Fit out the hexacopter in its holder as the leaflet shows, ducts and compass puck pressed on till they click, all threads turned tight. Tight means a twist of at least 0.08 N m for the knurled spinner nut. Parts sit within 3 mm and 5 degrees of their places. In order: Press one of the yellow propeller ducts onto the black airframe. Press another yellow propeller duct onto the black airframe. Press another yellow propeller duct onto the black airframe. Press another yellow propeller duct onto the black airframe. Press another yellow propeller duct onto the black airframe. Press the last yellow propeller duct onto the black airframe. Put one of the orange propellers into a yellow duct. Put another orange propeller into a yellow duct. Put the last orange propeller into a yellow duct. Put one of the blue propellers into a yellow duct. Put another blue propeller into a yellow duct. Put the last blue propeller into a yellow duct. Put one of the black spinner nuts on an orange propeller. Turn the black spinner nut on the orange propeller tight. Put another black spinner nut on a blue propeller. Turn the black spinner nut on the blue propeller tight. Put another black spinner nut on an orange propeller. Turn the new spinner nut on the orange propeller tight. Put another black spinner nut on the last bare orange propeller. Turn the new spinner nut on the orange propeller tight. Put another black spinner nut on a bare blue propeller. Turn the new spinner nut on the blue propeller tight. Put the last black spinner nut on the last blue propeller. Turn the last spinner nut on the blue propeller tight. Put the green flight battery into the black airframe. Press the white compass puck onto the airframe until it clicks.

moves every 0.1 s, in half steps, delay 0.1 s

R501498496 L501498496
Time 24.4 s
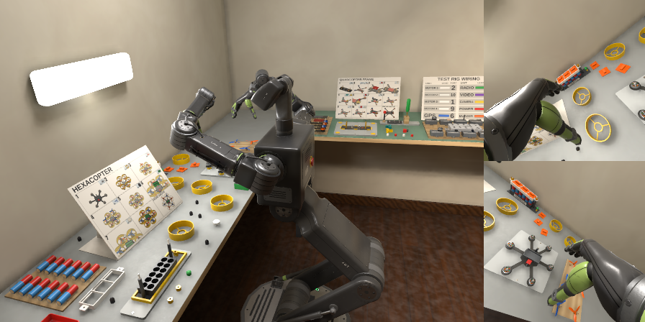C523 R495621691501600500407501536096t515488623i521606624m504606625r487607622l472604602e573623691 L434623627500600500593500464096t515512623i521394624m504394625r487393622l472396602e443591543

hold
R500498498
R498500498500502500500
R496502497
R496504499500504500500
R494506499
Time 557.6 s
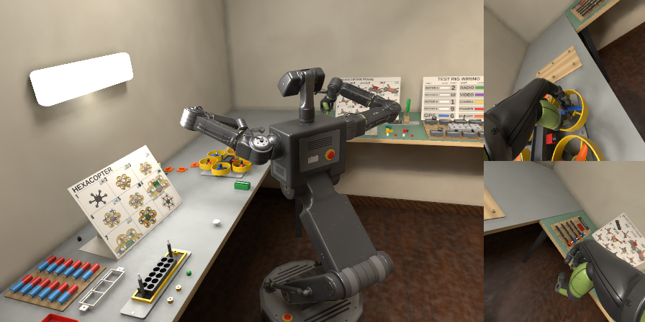C523 R608641727500600500490500599011t517529606i518565608m506544574r490540566l479539559e673622671 L498671686500600507484507401019t515469624i524440625m507431627r490460566l479461560e441596609

L487498514i500498500m500509497
L476498510i500498501m499507498
L479498502m499506498
L490498498
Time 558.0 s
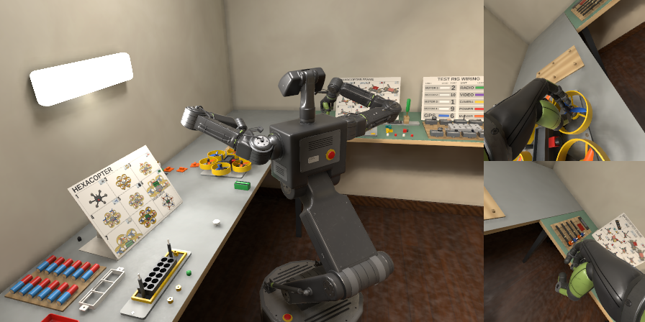C523 R608641727500600500489500599011t517529606i518565608m506544574r490540566l479539559e673622671 L496671688501600506484506402015t515469624i524438625m506440624r490460566l479461560e441596610

Lm500498501
Lm501496502
hold
L508500500
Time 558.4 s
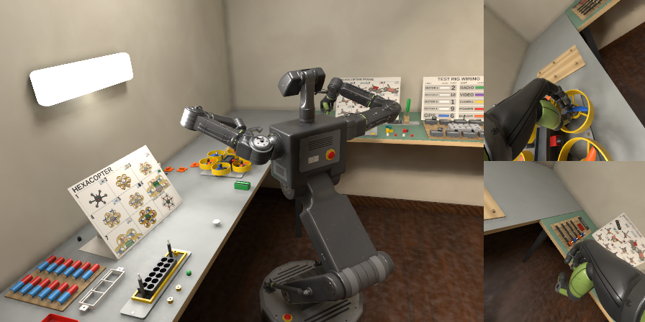C523 R608641727500600500489500599011t517529606i518565608m506544574r490540566l479539559e673622671 L495671688501600506484506402015t515469624i524438626m506439625r490460566l479461560e441596609

L522500504m500499500
L519500510
L505498515
L492496513
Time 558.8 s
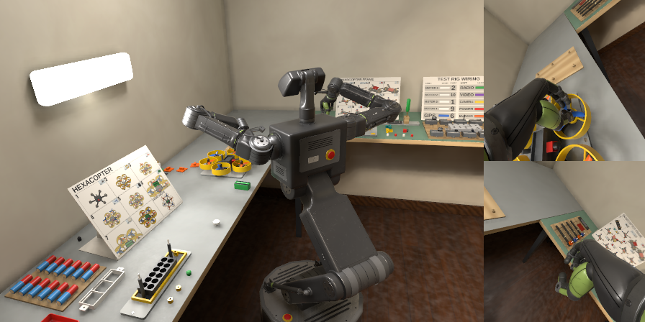C523 R608641727500600500489500599011t517529606i518565608m506544574r490540566l479539559e673622671 L499671690500600506484506402016t515469624i524438626m507438625r490460566l479461560e443596612

L483498505
L477498502t499497500
L477498504t497496499
L475498501t496494499
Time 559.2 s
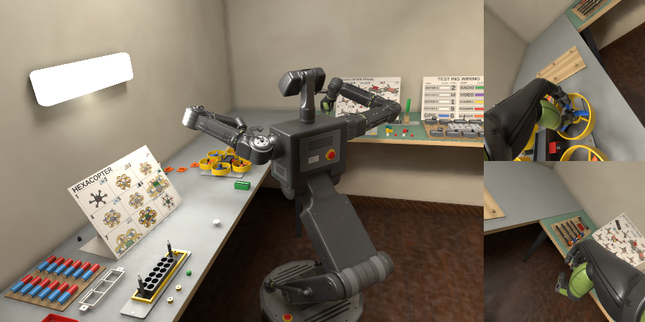C523 R608641727500600500489500599011t517529606i518565608m506544574r490540566l479539559e673622671 L496671691501600506484506402020t518473625i524438626m507438625r490460566l479461560e442596612

L473498491t496492498
L478500478
L485500469t500499500
L497500475t501502501e495496483
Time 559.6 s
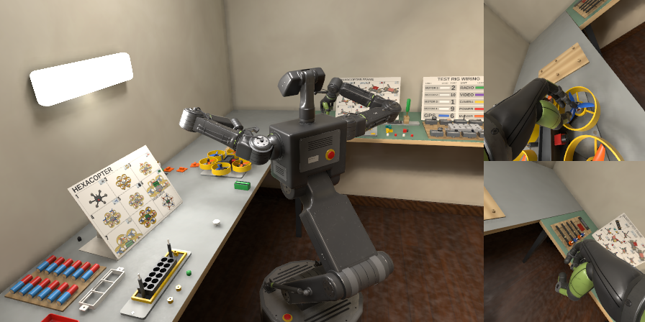C523 R607641727500600500489500599011t517529606i518565608m506544574r490540566l479539559e673622671 L491671689501600506484506402013t514466624i524438626m507438625r490460566l479461560e440597608

L512498488
L521498494
L526498491
L531498487
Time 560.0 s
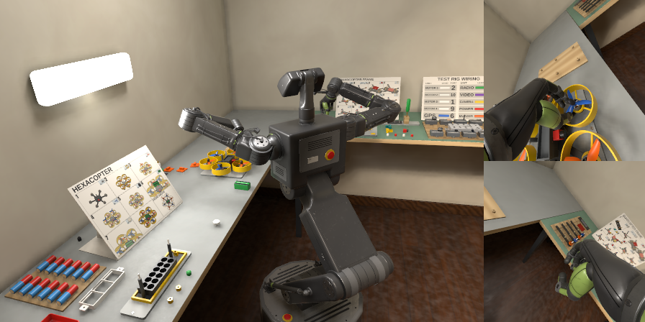C523 R607641728500600500489500599011t517529606i518565608m506544574r490540566l479539559e673623671 L492671687500600507485507401018t515468625i524434626m507438625r490460566l479461560e440597606

L530500489i500507498
L524500492i499508498
L525500488i499506498m500503499
L521500496i500501500m500506498
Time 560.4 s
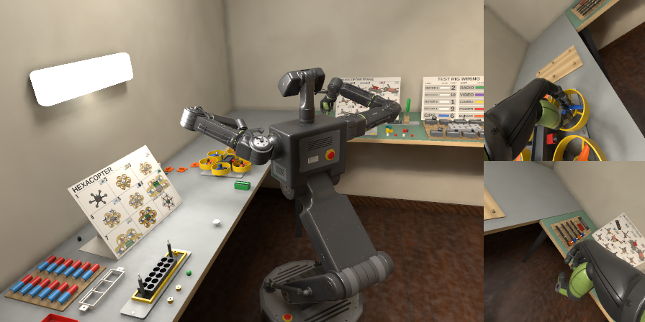C523 R608641727500600500489500599011t517529606i518565608m506544574r490540566l479539559e673623671 L498671686500600507484507401018t515468625i524439625m506432627r490460566l479461560e441596609

L512498512i500498500m500509497
L498496524i500498501m500508497
L487496528
L482498519m500499500
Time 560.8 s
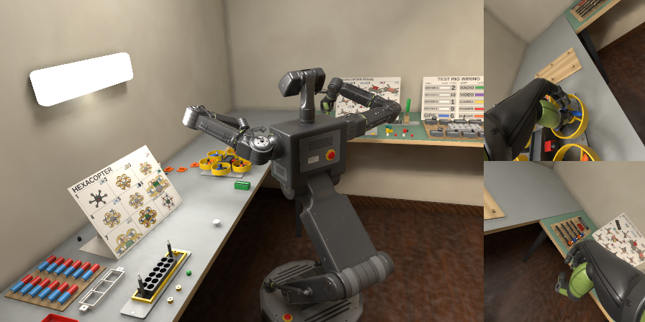C523 R608641727500600500489500599011t517529606i518565608m506544574r490540566l479539559e673623671 L499671689500600506484506402014t515468625i524438625m506440624r490460566l479461560e443596612

L480498507m500498501
L479498502t498498499m500498501
L479498506
L475498501t495495498
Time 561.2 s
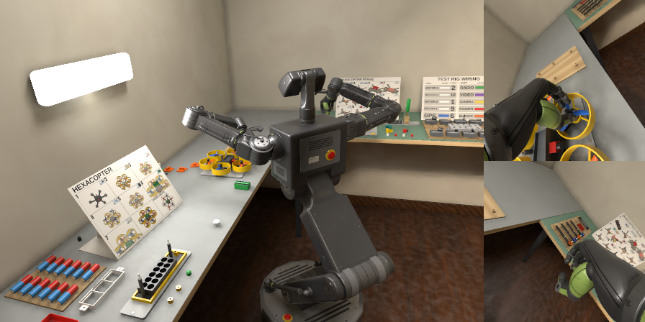C523 R608641727500600500489500599011t517529606i518565608m506544574r490540566l479539559e673623671 L496671691501600506484506401020t518473625i524438626m506439625r490460566l479461560e442597612

L474498489t495493498
L480500478t498495499e489496473
L485500471t501500500
L499498475
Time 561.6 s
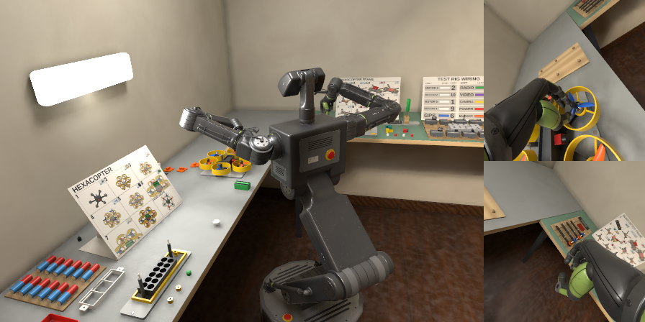C523 R607641727500600500489500599011t517529606i518565608m506544574r490540566l479539559e673623671 L491671689501600506484506402014t513467624i524438626m506438625r490460566l479461560e440597608

L512498488
L520500493
L526500491
L530498489i501503499
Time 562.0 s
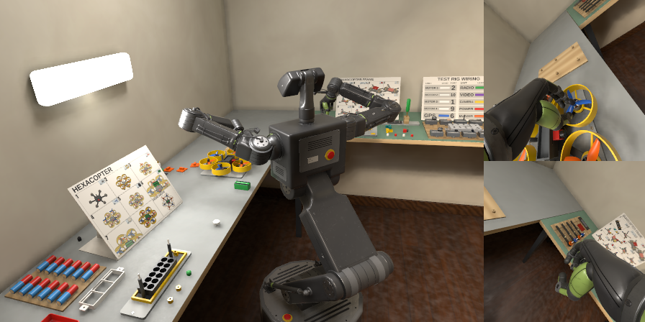C523 R607641728500600500489500599011t517529606i518565608m506544574r490540566l479539559e673623671 L492671687500600507485507401017t515468624i523434626m506438625r490460566l479461560e440597606

L530498489
L524498490i500508497
L527500489i499507498
L523500496i499502499
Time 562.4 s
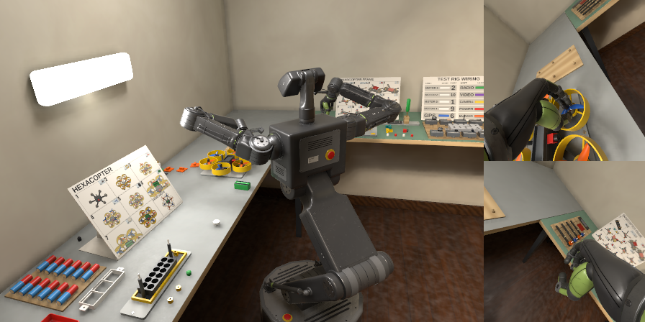C523 R607641727500600500489500599011t517529606i518565608m506544574r490540566l479539559e673623671 L497671686500600507484507401018t515468624i524439624m506432627r490460566l479461560e441596609

L512498512i500499501m500509497
L498496524i500498501m500508497
L489498528i500498501m500504499
L482498519m500499500
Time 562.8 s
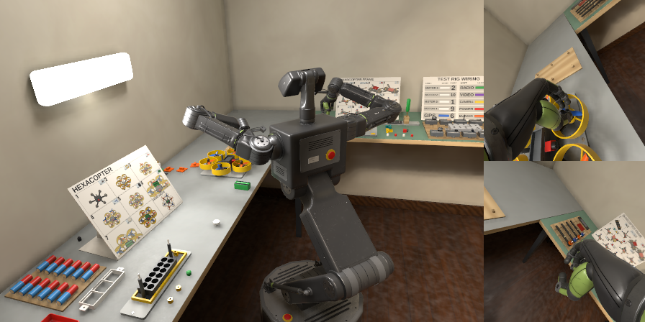C523 R608641727500600500489500599011t517529606i518565608m506544574r490540566l479539559e673623671 L499671689500600506484506402014t515468624i524439625m506440624r490460566l479461560e443596612

L480498507m500498501
L477498502t498498500m500498501
L477498504
L475498501t495495499
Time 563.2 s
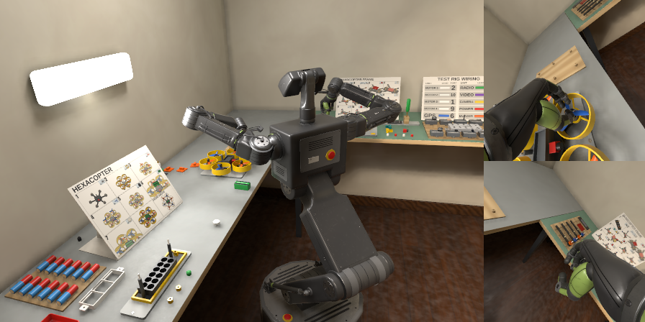C523 R608641727500600500489500599011t517529606i518565608m506544574r490540566l479539559e673623671 L495671691501600506484506401020t517473625i524438625m506438625r490460566l479461560e442597611

L475498491t496493499e492496480
L480498478t499496499e489496473
L485500469t501500500e487502471
L499500475
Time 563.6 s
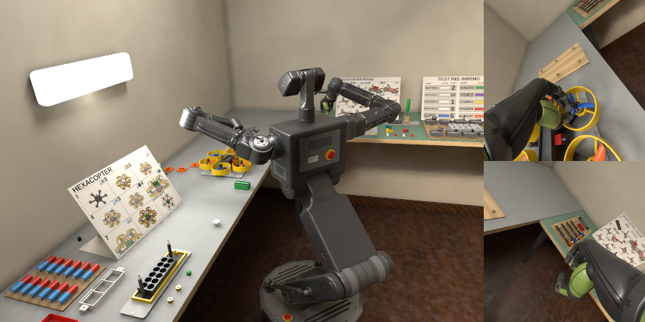C523 R608641727500600500489500599011t517529606i518565608m506544574r490540566l479539559e673622671 L491671689501600506484506402014t514467624i524438625m506438625r490460566l479461560e440596608

L512498488
L520498493
L526498491t500501500
L529498489i501504499
